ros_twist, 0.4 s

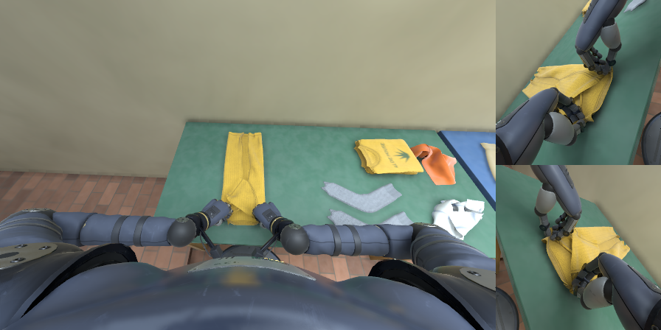R 276 -35 819, 5 4 -100, 82 57 7, 0, tips 16 48 120, 20 55 124, 4 57 124, -12 54 122, -28 56 109. L 277 101 819, 5 -4 -100, -81 58 -7, 0, tips 17 -45 121, 21 -59 124, 4 -59 125, -13 -56 122, -28 -58 109. Base. Head 3 58. Camera 119 4 1469, 53 3 -85, 5 -100 0

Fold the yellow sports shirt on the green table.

right_twist: {linear: {x: 0.029, y: 0.001, z: 0.115}, angular: {x: 0.00, y: 0.00, z: 0.00}}
right_gripper: {position: 0.000}
right_thumb: {thumb_x: -0.002, thumb_y: 0.006, thumb_z: -0.002}
right_index: {index_x: 0.001, index_y: -0.005, index_z: 0.000}
right_middle: {middle_x: 0.000, middle_y: -0.003, middle_z: 0.000}
right_ring: {ring_x: 0.000, ring_y: -0.003, ring_z: 0.000}
right_little: {little_x: 0.002, little_y: -0.004, little_z: 0.000}
left_twist: {linear: {x: 0.029, y: 0.000, z: 0.114}, angular: {x: 0.00, y: 0.00, z: 0.00}}
left_gripper: {position: 0.000}
left_thumb: {thumb_x: 0.000, thumb_y: 0.000, thumb_z: 0.000}
left_index: {index_x: 0.000, index_y: 0.000, index_z: 0.000}
left_middle: {middle_x: 0.000, middle_y: 0.000, middle_z: 0.000}
left_ring: {ring_x: 0.000, ring_y: 0.003, ring_z: 0.000}
left_little: {little_x: 0.000, little_y: 0.002, little_z: 0.000}
cmd_vel: {linear: {x: 0.000, y: 0.000}, angular: {z: 0.000}}
head: {pan: 0.00, tilt: 0.00}
